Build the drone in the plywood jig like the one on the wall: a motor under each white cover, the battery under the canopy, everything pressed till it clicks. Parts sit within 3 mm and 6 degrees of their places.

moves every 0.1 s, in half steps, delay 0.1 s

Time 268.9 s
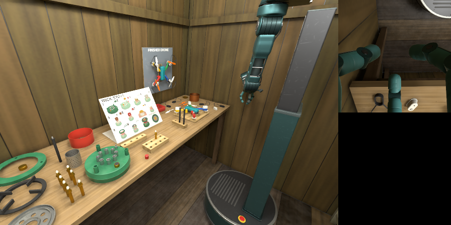C523 R671613573500600499410500457043t500470653i526515652m474515653e639557502

R398510552503440501500
R398510552500440500500
R398510552500442500500
R397512553501442502500
R400518551501446502500
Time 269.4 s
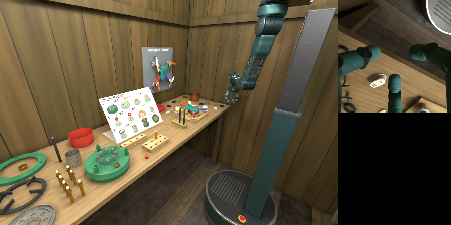C523 R643616588501600500447500415043t500470653i526515652m474515653e633555508

R408526548501450502500
R421536540501458502500
R440542531501468502500
R461544522501480502500
R479540512501490502500
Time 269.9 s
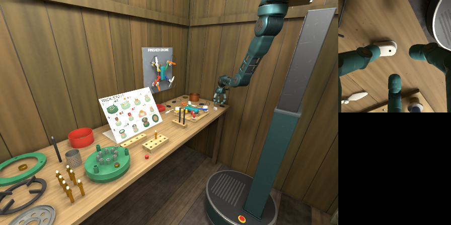C523 R621625599501600500485500401043t500470653i526515652m474515653e628551519

R491524504501496502500
hold
hold
hold
R503514503
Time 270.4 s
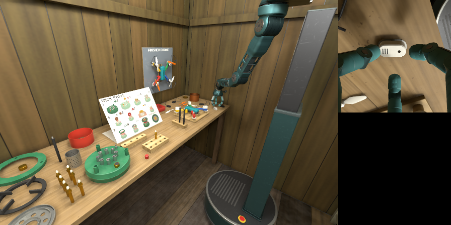C523 R619629600500600500488500401043t500470653i526515652m474515653e627550520

R505526506500502500500
R503532507
R502534505
R502528504
R500520500
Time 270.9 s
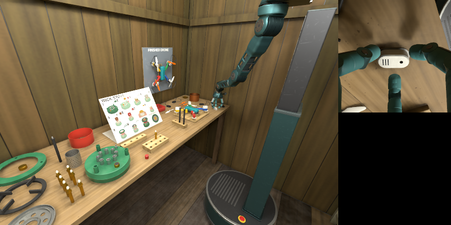C523 R620636601500600500487500401043t500470653i526515652m474515653e627546527

R500510500
hold
hold
R500500500500502500500t500503500i498499500m503498500
Rt500506500i496498500m505497500
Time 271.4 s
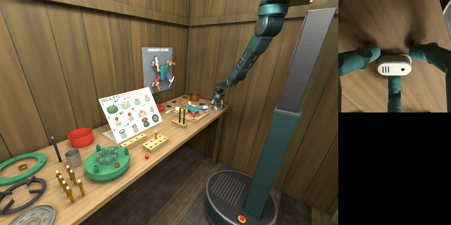C523 R620638601500600500487500401043t500470653i526515652m474515653e627545529

Ri496498500
Rt500506500i496498500m505497500
Rt500506500i496498500m505497500
Rt500506500i496498500m505497500
Rt500501500i498499500m501500500
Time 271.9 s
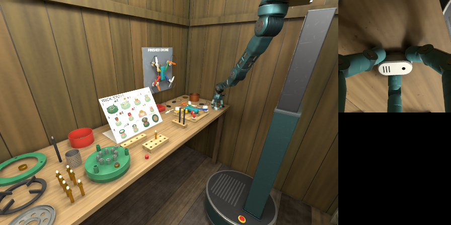C523 R620638601500600500486500401029t500479653i521512653m480512653e626545529

Rt500504498i496497498m505497497
Rt500507496i491495496m510494495
Rt500510495i489494494m513493493
hold
Rt500507497i491495496m512493495
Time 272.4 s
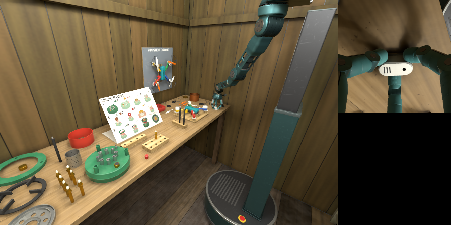C523 R620638601500600500486500401025t500481652i519511652m480511652e626545529

Rm512493495
hold
hold
R500484500
R497468497
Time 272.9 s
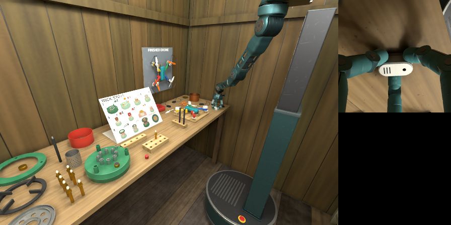C523 R620637601500600500486500401025t500481652i519511652m480511653e627546527

R490452487500502500500
R479440477500504500500i490496495
R460432459500508500500i490496495
R444428444500512500500i490496496
R432434432500516500500i490496496
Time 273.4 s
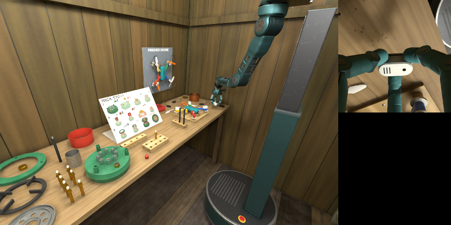C523 R612620592500600501480501402025t500481652i519511652m480511653e626553512

R424444424500516500500i490496496m513493494
R420454420498514501500i490496496
R417464417498514501500i490497496
R416476415498512501500i490497495
R414486416497510499500i490497495
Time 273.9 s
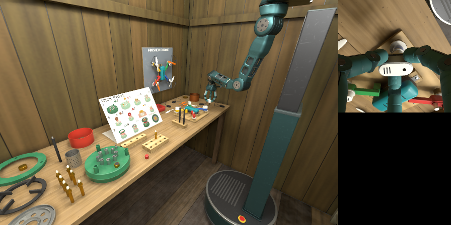C523 R590609570500600501467501405025t500481652i519511652m480511652e622557499

R413494414497510499500i490497496
R413498414498510501500i490497496
R414500416498508501500i489497496
R416502419498506501500i489497496
R426512428500506500500i489497496
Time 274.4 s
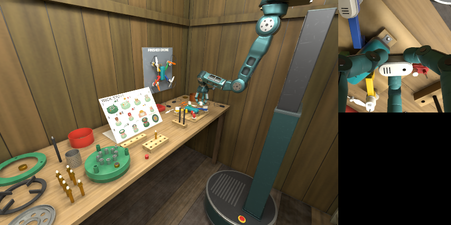C523 R567608547500600501460501408025t500481652i519511652m480511652e615556494

R443524440i489497496
R461532461498502501500i489498496
R477534478i489498496
R489522490i489498496
Ri489498496
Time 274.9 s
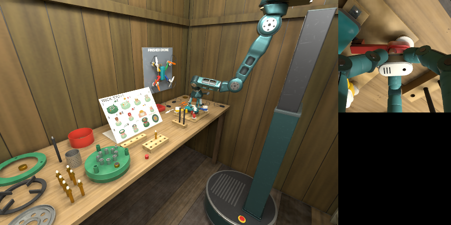C523 R557615537500600500458500409025t500481652i519511652m480511652e610555493

Rt499506498i489498496
Ri489498496
R500504500500502500500i490498496
R498518496500508500500i490498496
R497530493499512498500i490498496
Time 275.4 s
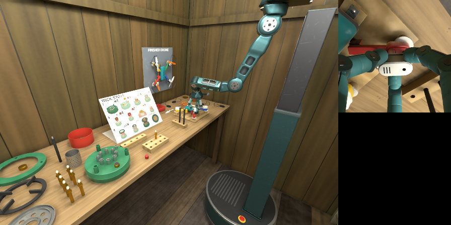C523 R557617536500600500455500410025t500481652i519511652m480511652e609555493

R498526495497508499500i490498496
R497518497i490498496
R499518498i490498496
R502520499i490499496
R500512500i490499496
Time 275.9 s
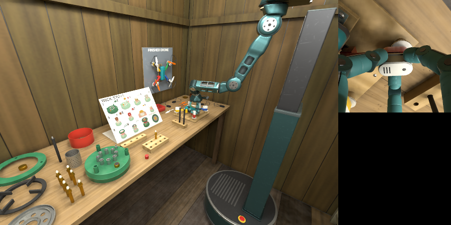C523 R557623536500600499452499412025t500481652i519511652m480511652e607554494

Ri490499496
Rt499505498i490499497
Rt499505498i490499497
Rt499504498i493499497m510494495
Rt500501500i498500499m504498499
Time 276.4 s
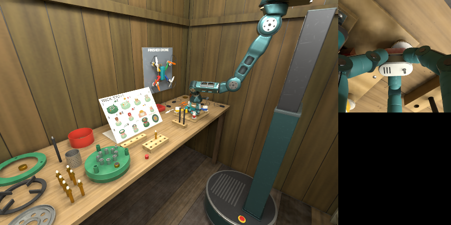C523 R557624535500600499452499412025t500481652i518511652m480512652e607554494

Rt500499500i501500500m499500500
Rt500499500i501501500
Rt500498500i502501500m499501500
Rt500497500i503502500m499501500
Rt500493500i505503500m496503499
